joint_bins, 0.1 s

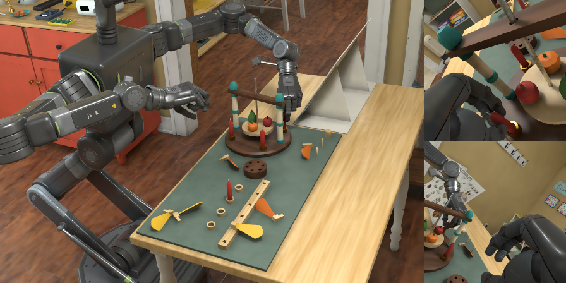R joints 130 74 -110 136 94 -24 17, 399 -113 261, 24 46 -85, 55 66 51, 20, tips 15 29 125, 24 64 125, 6 64 125, -10 40 66, -22 39 59. L joints 100 61 -101 93 123 -47 -46, 522 231 82, 2 -12 -99, -43 89 -12, 5, tips 15 -38 124, 24 -60 125, 6 -55 125, -10 -42 56, -22 -42 51. Torso joints 211. Base. Camera 1084 -1247 955, -42 74 -52, 89 45 -8

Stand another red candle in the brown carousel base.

128 128 128 128 128 128 128 53 128 128 128 128 128 128 128 128 128 128 128 128 128 128 128 128 128 128 128 128 128 128 11 128 130 128 129 126 129 128 126 128 128 128 128 128 128 128 128 128 128 128
